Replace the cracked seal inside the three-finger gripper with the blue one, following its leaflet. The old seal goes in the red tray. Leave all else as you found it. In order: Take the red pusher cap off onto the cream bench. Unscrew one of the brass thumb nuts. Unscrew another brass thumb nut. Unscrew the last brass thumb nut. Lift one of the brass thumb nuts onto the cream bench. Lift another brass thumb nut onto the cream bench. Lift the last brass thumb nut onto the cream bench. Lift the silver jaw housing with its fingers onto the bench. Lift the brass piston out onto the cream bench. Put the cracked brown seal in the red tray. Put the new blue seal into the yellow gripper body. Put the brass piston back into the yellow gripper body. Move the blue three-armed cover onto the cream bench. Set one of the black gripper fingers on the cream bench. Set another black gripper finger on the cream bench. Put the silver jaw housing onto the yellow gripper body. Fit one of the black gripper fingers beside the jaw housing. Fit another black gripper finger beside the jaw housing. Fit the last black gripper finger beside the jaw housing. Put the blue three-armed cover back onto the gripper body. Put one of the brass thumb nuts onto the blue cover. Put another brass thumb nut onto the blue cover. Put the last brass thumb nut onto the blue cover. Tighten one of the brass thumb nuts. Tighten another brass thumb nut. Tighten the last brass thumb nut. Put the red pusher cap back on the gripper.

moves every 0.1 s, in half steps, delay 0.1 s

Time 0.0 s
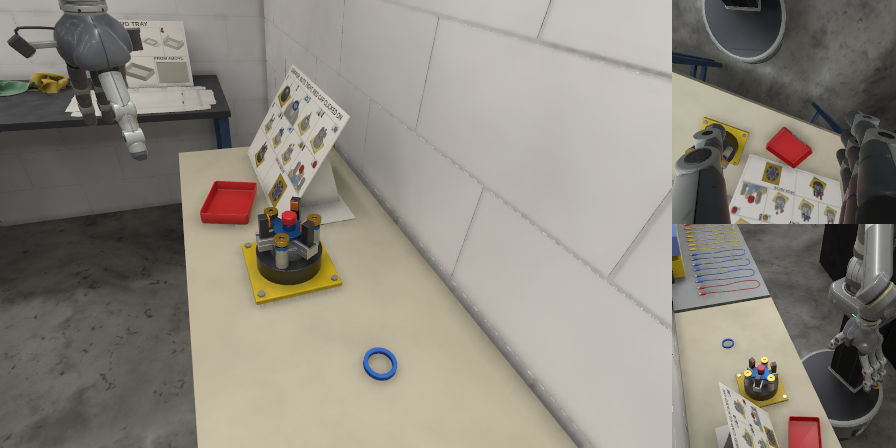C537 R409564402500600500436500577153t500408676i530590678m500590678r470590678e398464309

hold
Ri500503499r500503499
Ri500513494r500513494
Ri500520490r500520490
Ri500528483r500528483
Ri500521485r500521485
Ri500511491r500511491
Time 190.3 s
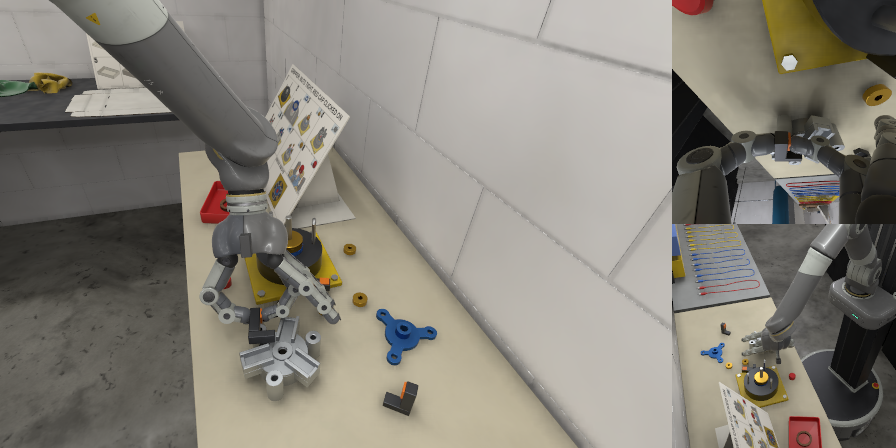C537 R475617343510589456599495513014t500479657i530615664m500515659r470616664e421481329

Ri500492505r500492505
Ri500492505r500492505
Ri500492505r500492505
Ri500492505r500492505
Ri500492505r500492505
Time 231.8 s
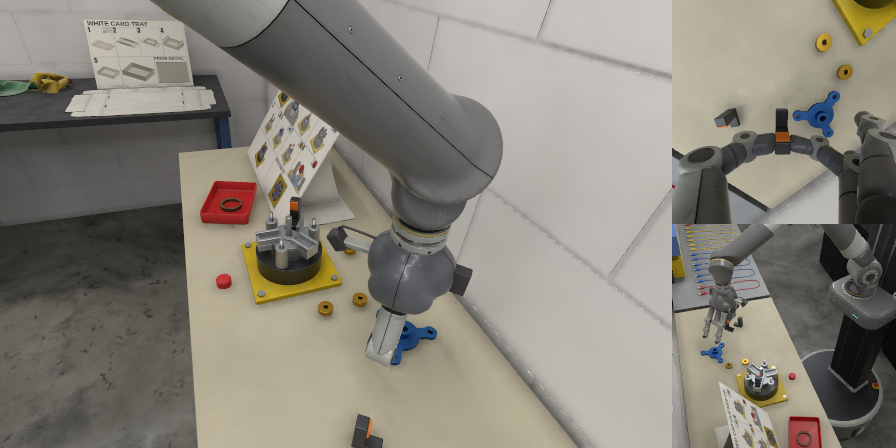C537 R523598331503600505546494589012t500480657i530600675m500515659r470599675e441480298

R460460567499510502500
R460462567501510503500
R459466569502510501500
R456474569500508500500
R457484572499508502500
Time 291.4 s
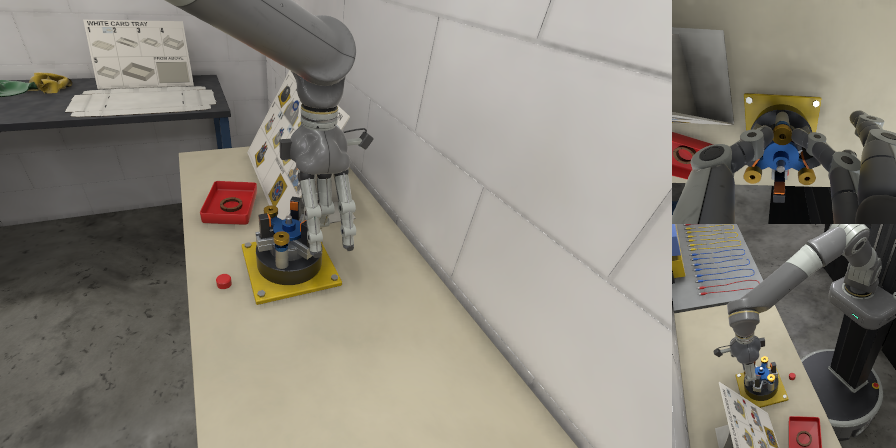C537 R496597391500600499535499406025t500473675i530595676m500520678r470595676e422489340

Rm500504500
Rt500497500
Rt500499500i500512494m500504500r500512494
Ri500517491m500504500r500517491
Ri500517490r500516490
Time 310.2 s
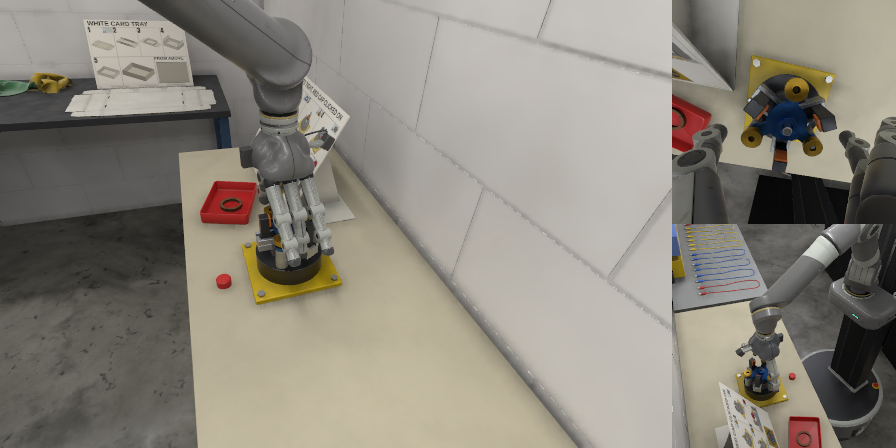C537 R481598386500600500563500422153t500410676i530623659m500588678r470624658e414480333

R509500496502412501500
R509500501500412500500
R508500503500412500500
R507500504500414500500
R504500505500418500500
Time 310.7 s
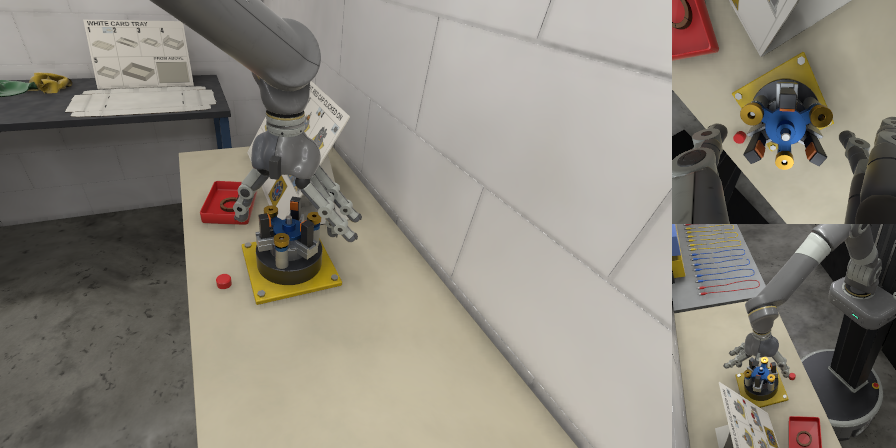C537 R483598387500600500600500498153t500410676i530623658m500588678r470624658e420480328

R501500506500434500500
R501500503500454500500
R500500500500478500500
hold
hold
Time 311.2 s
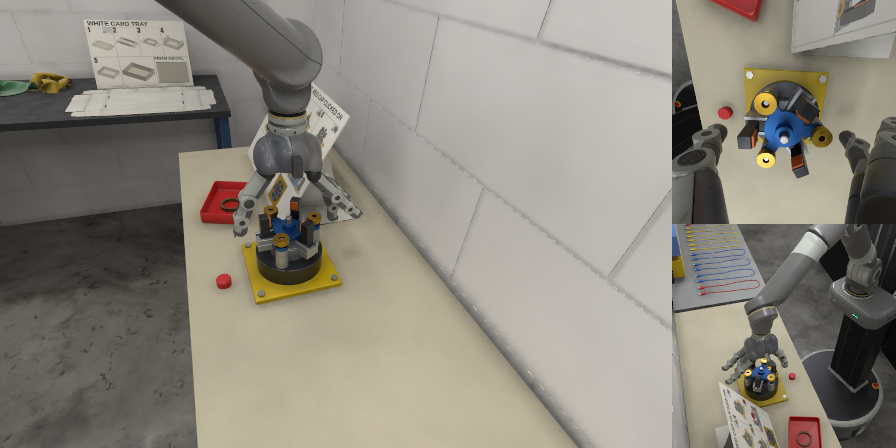C537 R483598387500600500594500535153t500410676i530623658m500588678r470624658e423480327

R463500517
R431500527
R448498507500500500500
R487498480
R515500469
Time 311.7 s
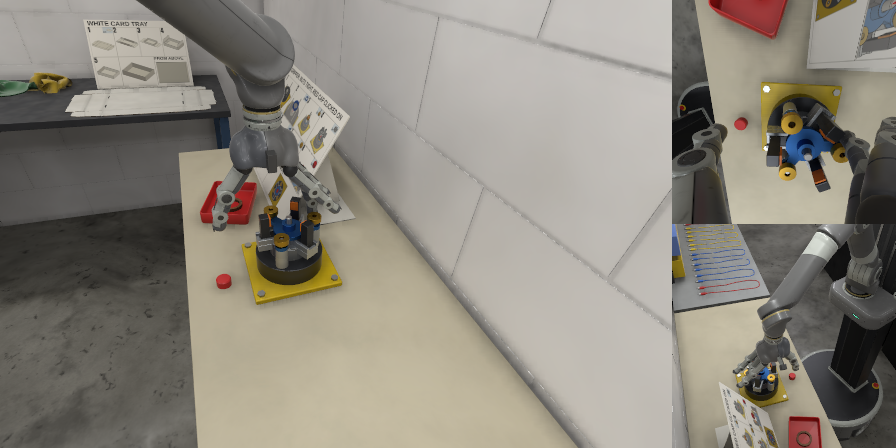C537 R473598389500600500594500535153t500410676i530623658m500588678r470624658e418477326

R524502466
R517500454
R512500444m500495501
R512500448m500486505
R516500475m500481507
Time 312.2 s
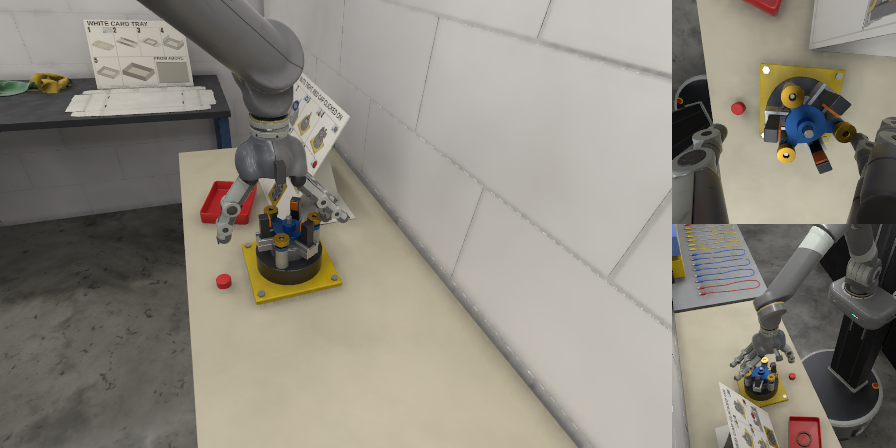C537 R478598379500600500593500536153t500410676i530623658m500593675r470624658e419475321

R528502527
R530502564m500499501
R486502562m500503499
R441500536
R451496502
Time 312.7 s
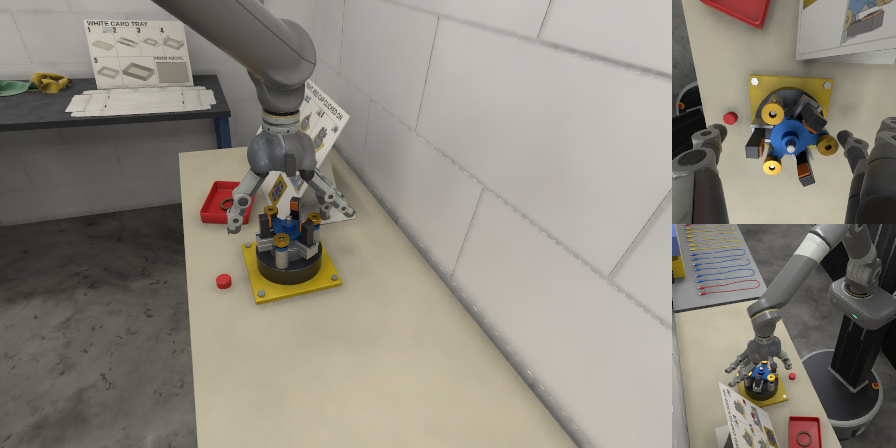C537 R476598391500600500594501534153t500410676i530623658m500586678r470624658e419479327

R488498478m500501500
R512502470
R523500465
R517500454
R511500445m500493503
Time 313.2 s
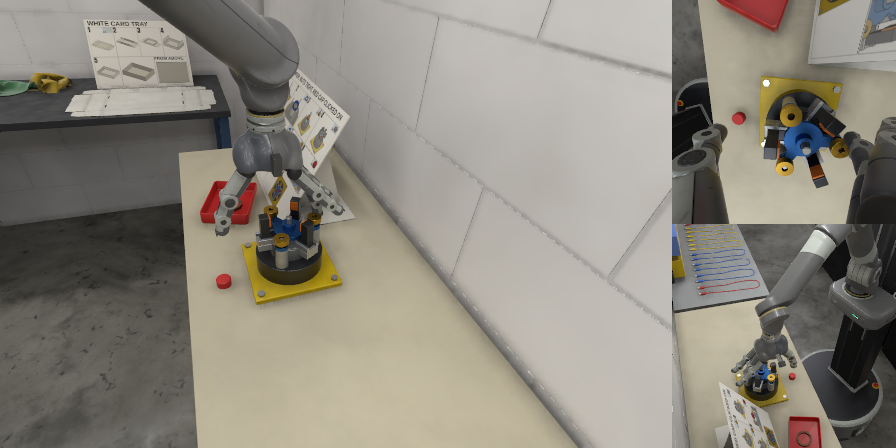C537 R476598386500600500593500538153t500410676i530623658m500599673r470624658e419476324

R508500450m500485506
R513500475m500482507
R529502525m500486505
R533502564m500499500
R486502562m500503499
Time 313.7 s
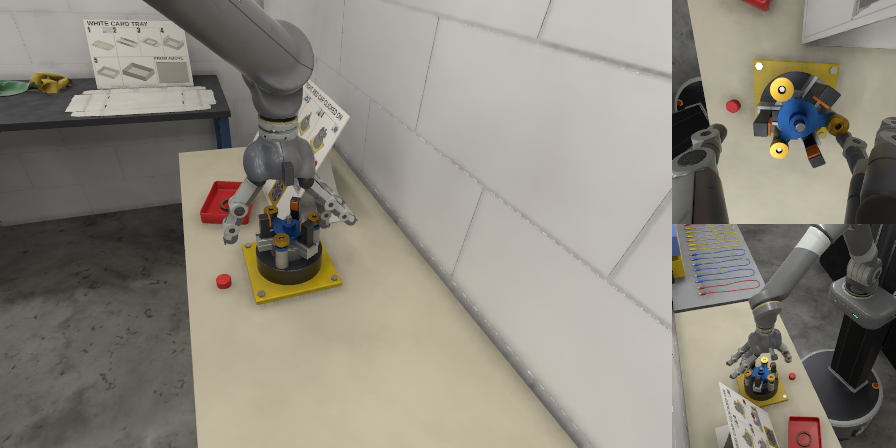C537 R482598386500600500594500534149t500410676i530623658m500582680r470624658e422479326

R440500538m500505498
R451494502m500503499
R488498478
R512502470
R523500465
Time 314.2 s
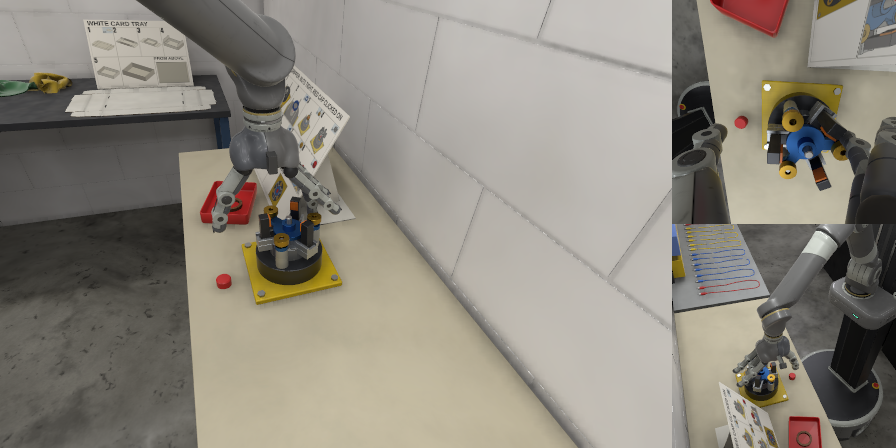C537 R474598389500600501593500537153t500410676i530623658m500589677r470624658e418477325

R517500454
R512500444m500494502
R511500450m500486506
R513500475m500482507
R529502525m500488505
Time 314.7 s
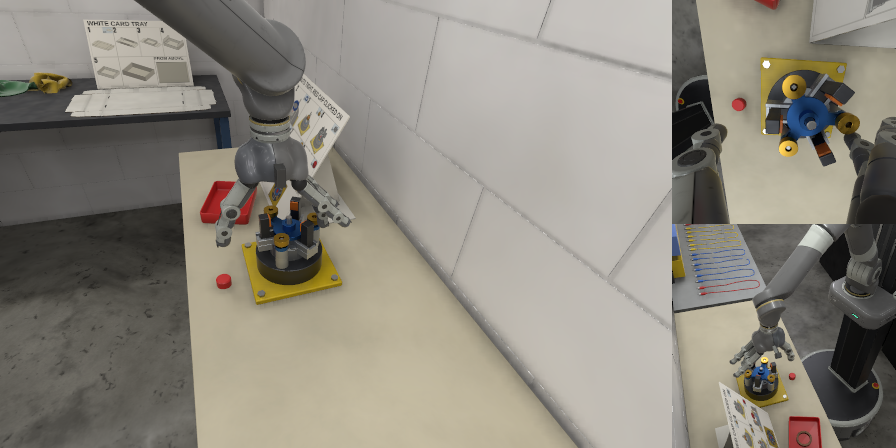C537 R478598379500600500594500535153t500410676i530623658m500587678r470624658e419475321

R531502563m500499500
R486502562m500503499
R440500538
R450496504
R488498478m500501500
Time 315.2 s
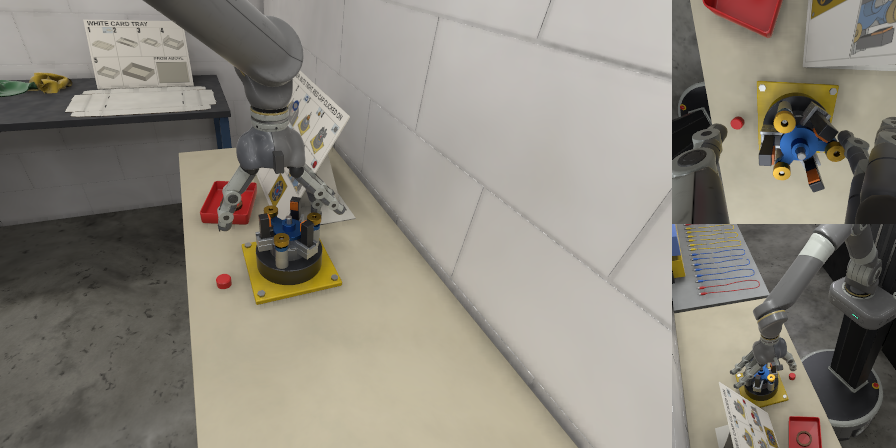C537 R474598390500600500594500534153t500410676i530623658m500586678r470624658e418478327

R515502469
R523500465
R517500454m500499500
R512500444m500495502
R511500450m500486505
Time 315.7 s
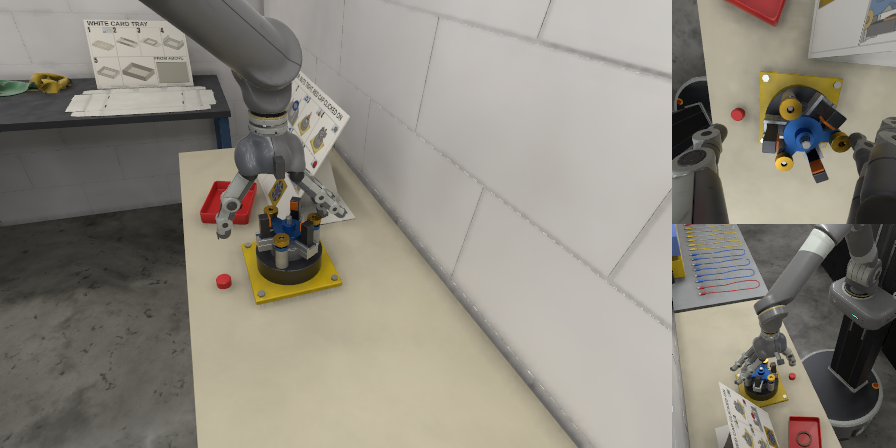C537 R477598382500600500593500537153t500410676i530623658m500600673r470624658e418476323

R516500475m500482507
R529502525m500488504
R531502563m500499500
R485502561m500503499
R440500538
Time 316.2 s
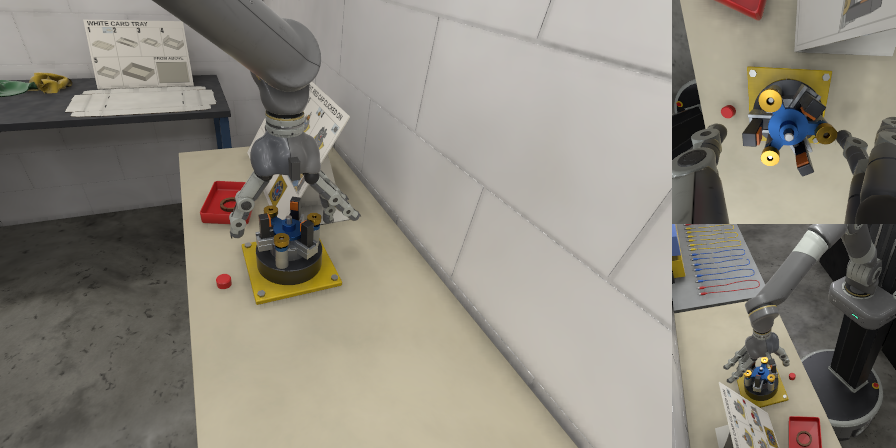C537 R480598389499600499594501534152t500410676i530623658m500585678r470624658e421480327

R450496504
R488498478m500501500
R513502468
R523500465
R517500454
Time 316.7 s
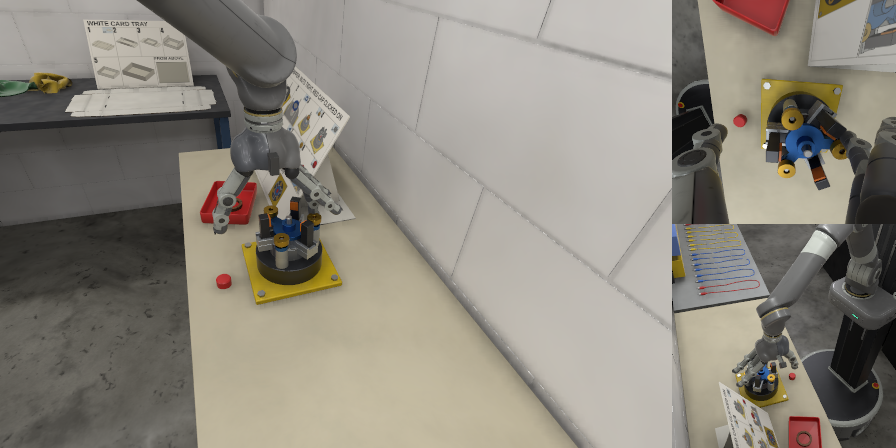C537 R475598388500600501592500538153t500410676i530623658m500593676r470624658e418477325

R511500445m500494502
R511498450m500486506
R514500474m500482507
R529502525m500487505
R531502563m500498500
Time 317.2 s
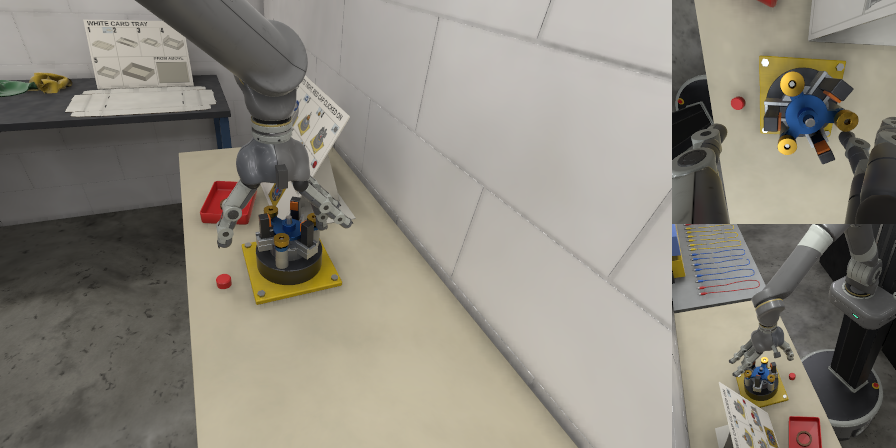C537 R481598381500600500594500534151t500410676i530623658m500584679r470624658e420477323

R486502562m500503499
R440500538
R451496502m500503499
R488498478
R514502471
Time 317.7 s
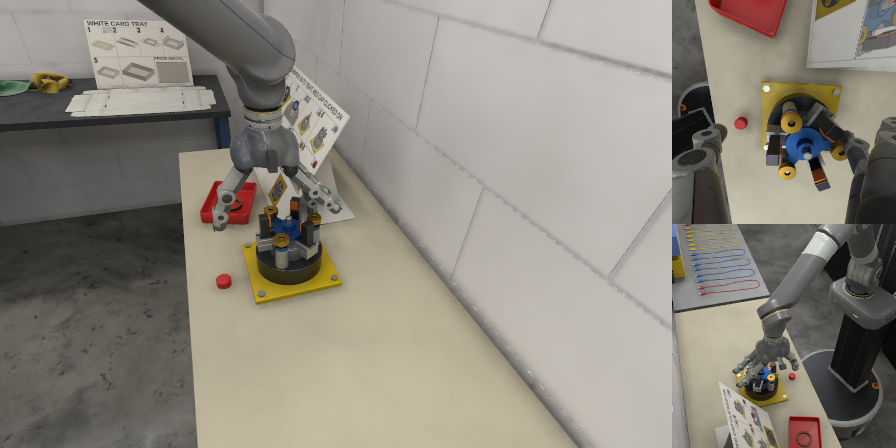C537 R473598389500600500594500535153t500410676i530623658m500588678r470624658e418477326

R523500465
R517500454
R511500445m500494503
R511498450m500486506
R514500474m500482507
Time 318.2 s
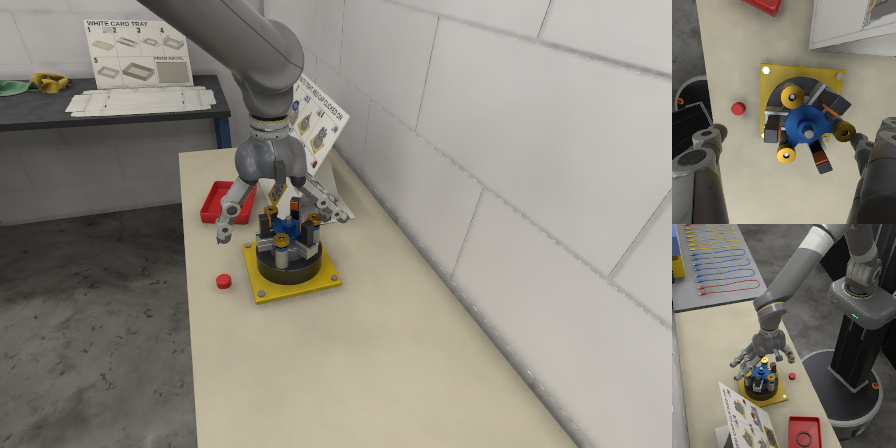C537 R478598380500600500594500535153t500410676i530623658m500594676r470624658e418475322

R527502522m500487505
R532502554m500498500
R522502544m500503499
R507500519
Rm500503499
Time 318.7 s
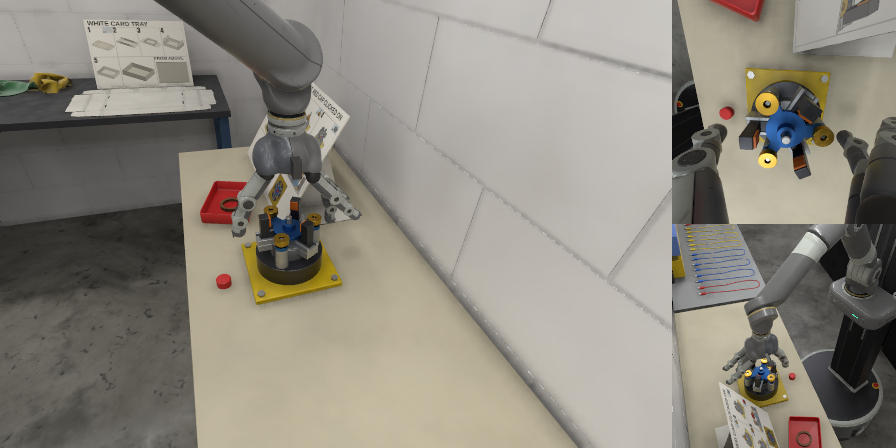C537 R483598387500600500594500534153t500410676i530623658m500586679r470624658e423480327

R501498498
R502500501
hold
R494500501
R463500514
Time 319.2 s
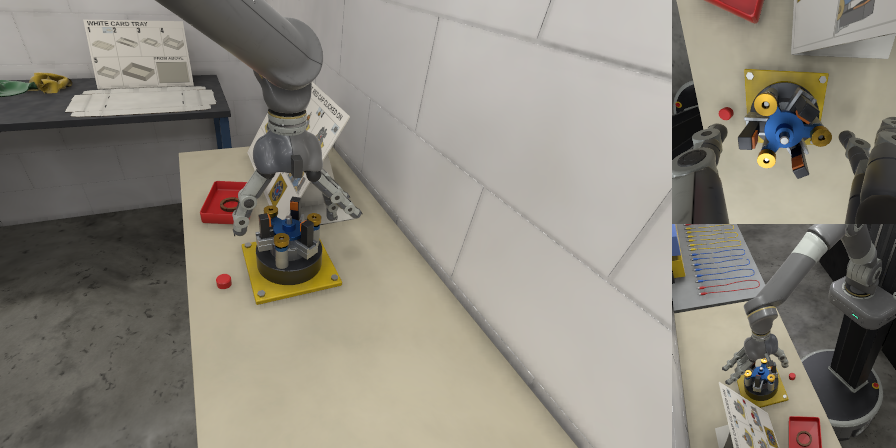C537 R483598388500600500594500534153t500410676i530623658m500587678r470624658e422480327

R436500526
R454498506
R487500480
R513500468
R523500465
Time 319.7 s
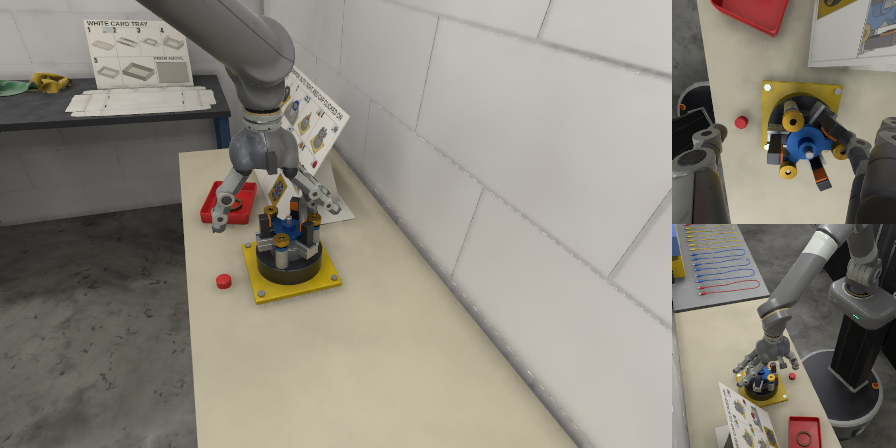C537 R474598389500600501593500537153t500410676i530623658m500589677r470624658e418477325

R519500455
R512500444m500494503
R511498450m500485506
R515500476m500482507
R531502526m500488504
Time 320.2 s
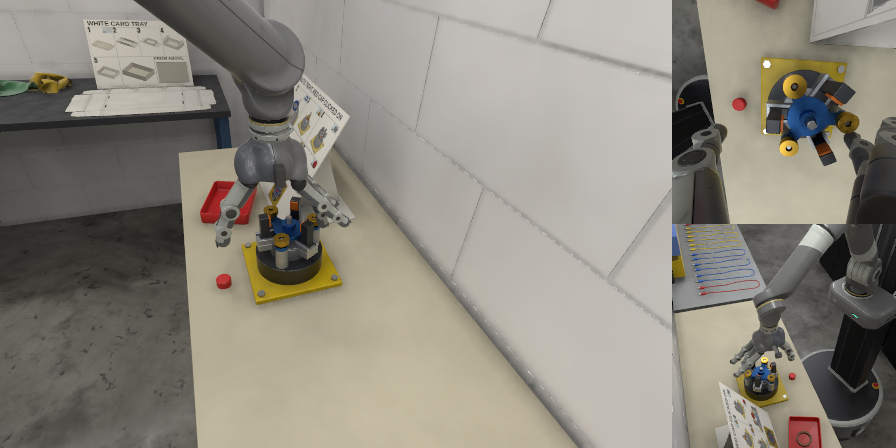C537 R478598379500600500594500535153t500410676i530623658m500586678r470624658e419475321

R531502563m500499500
R485502561m500503499
R440500538m500504499
R450496504
R488498478
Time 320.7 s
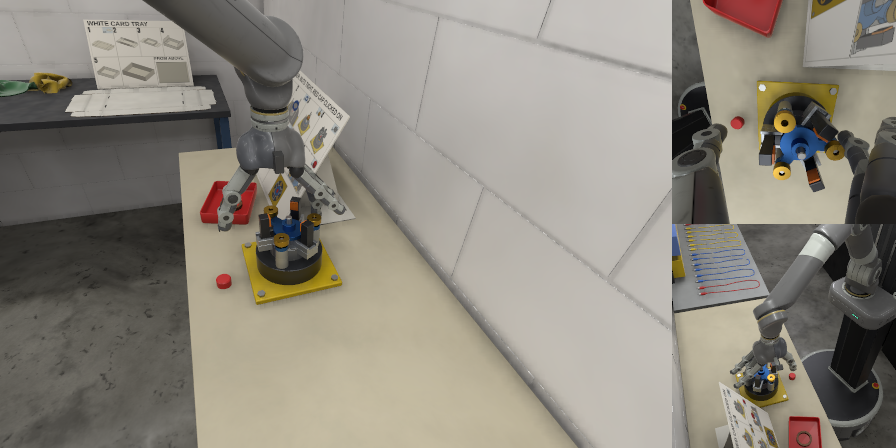C537 R474598390500600500594500534153t500410676i530623658m500587678r470624658e418478327

R514502471
R523500465
R517500454
R512500444
R512500448m500486505
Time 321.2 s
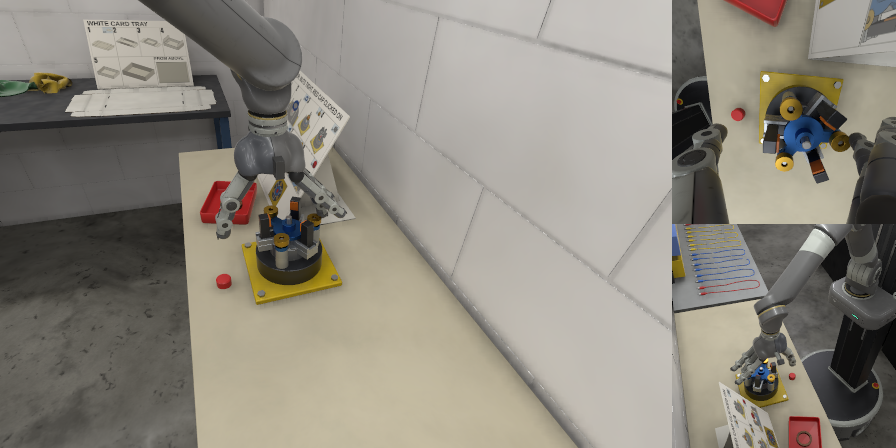C537 R477598382500600500593500537153t500410676i530623658m500600673r470624658e418476323

R516500475m500482507
R529502525m500488504
R533502564m500499501
R499502561m500503499
R463500536m500504499
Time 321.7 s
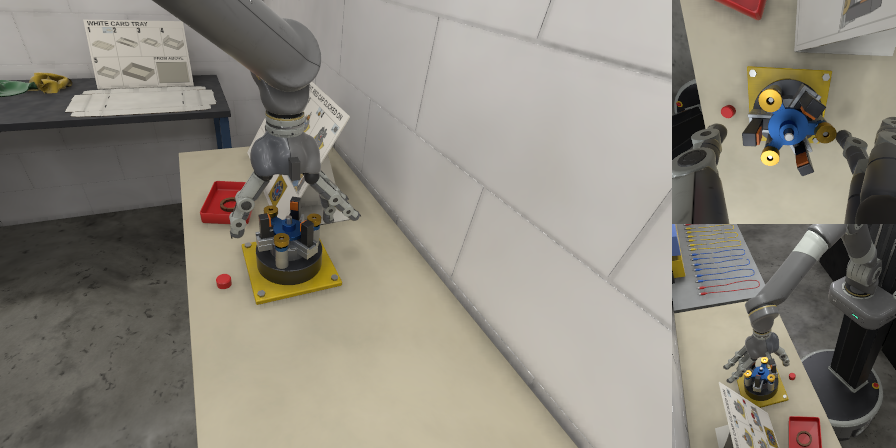C537 R481598389499600500594501534152t500410676i530623658m500585679r470624658e422480327

R461496501
R481498481
R502500475
R512500470
R512498463m500494502
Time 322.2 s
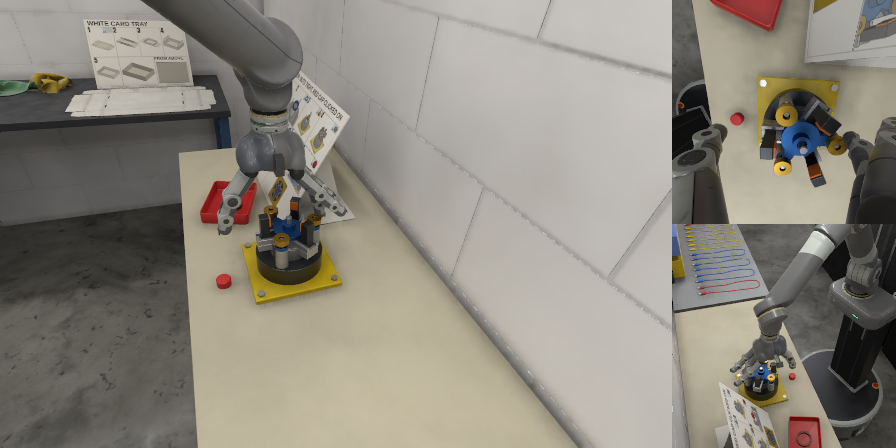C537 R477598387500600500593500536153t500410676i530623658m500595675r470624658e419477325

R508500462m500491503
R510502469m500488504
R518502483m500487505
R521500518m500491503
R518500550m500500501
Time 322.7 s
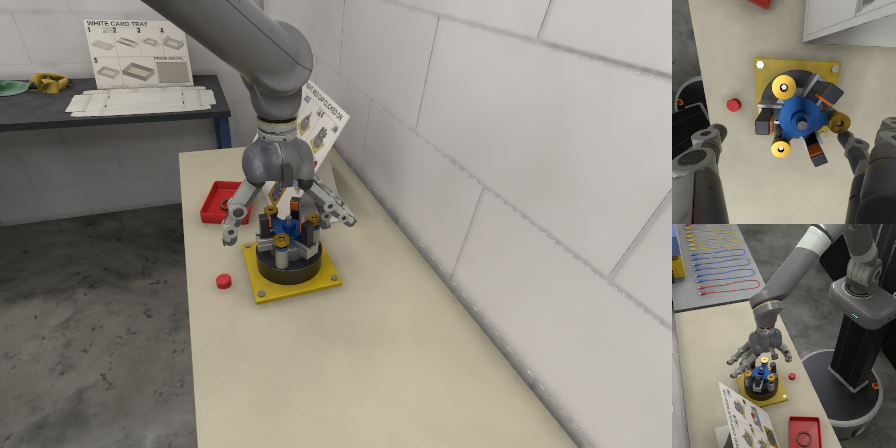C537 R482598382500600500594500534150t500410676i530623658m500583679r470624658e421478324

R490500553m500504499
R461500535
R465498504
R483498482
R502500475
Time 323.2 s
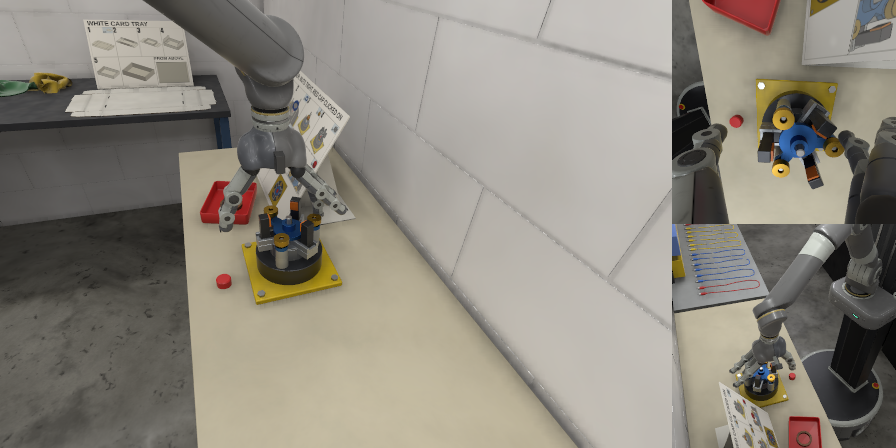C537 R476598389500600500594500535153t500410676i530623658m500589678r470624658e419478326

R510500469
R512500463
R510500459m500491503
R511500464m500487505
R518500483m500487505
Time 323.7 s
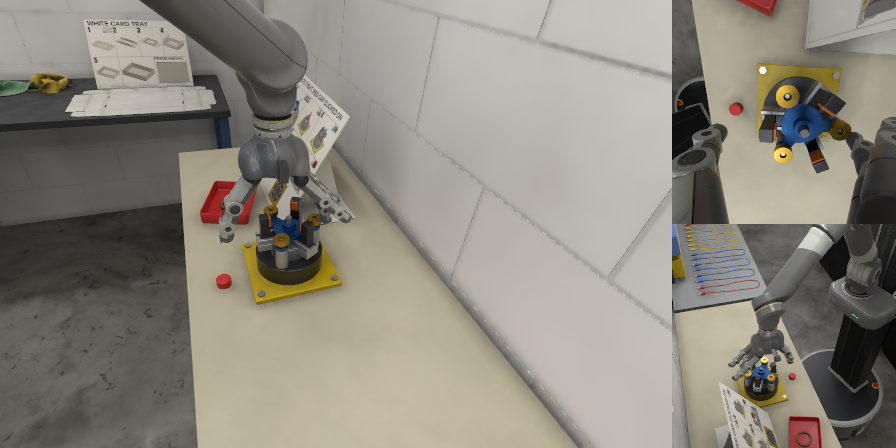C537 R479598381500600500594500535153t500410676i530623658m500590677r470624658e419476323

R523502519m500491503
R518502550m500501500
R488502552
R461500535
R466496505m500502499
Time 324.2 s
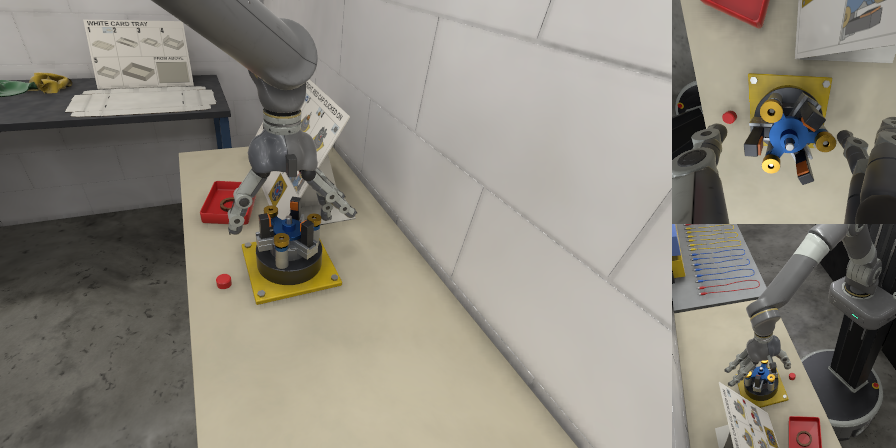C537 R478598390500600500594500534153t500410676i530623658m500586679r470624658e420479328

R483498482
R500500474
R510500469
R512498463m500494502
R508500462m500490504
